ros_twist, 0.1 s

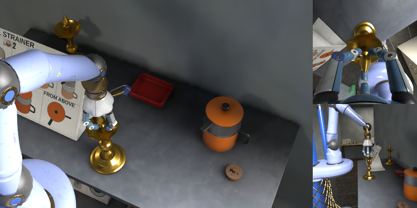R 380 -63 214, -1 1 -100, -92 -38 1, 19, tips 0 -17 146, 15 9 146, -16 8 147. Base. Camera -218 -548 1296, 54 27 -79, 44 -90 -1

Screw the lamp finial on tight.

twist: {linear: {x: 0.001, y: 0.006, z: -0.002}, angular: {x: 0.02, y: 0.03, z: -0.35}}
gripper: {position: 0.004}
thumb: {thumb_x: 0.000, thumb_y: 0.000, thumb_z: 0.000}
index: {index_x: 0.000, index_y: 0.000, index_z: 0.000}
middle: {middle_x: 0.000, middle_y: 0.000, middle_z: 0.000}
cmd_vel: {linear: {x: 0.000, y: 0.000}, angular: {z: 0.00}}
